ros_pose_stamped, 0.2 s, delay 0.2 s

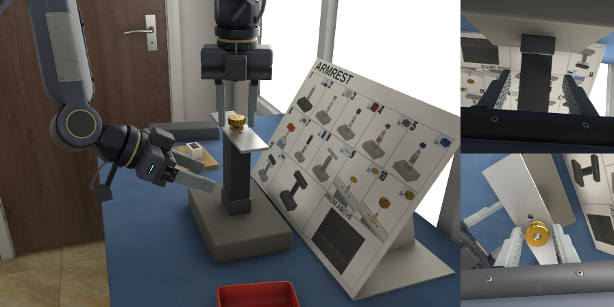R 585 5 215, 0 0 -100, 93 -36 0, 38. L 522 7 117, 87 0 -50, -1 100 0, 66. Base. Camera 368 -645 467, 27 87 -42, 95 -30 0
right_pose: {position: {x: 0.5849, y: 0.0048, z: 0.2155}, orientation: {x: 0.824, y: 0.566, z: 0.000, w: 0.002}}
right_gripper: {position: 0.0382}
left_pose: {position: {x: 0.5222, y: 0.0070, z: 0.1169}, orientation: {x: -0.003, y: 0.866, z: 0.000, w: 0.501}}
left_gripper: {position: 0.0664}
base: {forward: 0.0000, left: 0.0000, turn_left: 0.000}

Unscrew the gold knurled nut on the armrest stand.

right_pose: {position: {x: 0.5851, y: 0.0043, z: 0.2149}, orientation: {x: 0.832, y: 0.555, z: -0.001, w: 0.001}}
right_gripper: {position: 0.0003}
left_pose: {position: {x: 0.5222, y: 0.0068, z: 0.1168}, orientation: {x: -0.003, y: 0.866, z: 0.000, w: 0.501}}
base: {forward: 0.0000, left: 0.0001, turn_left: 0.000}
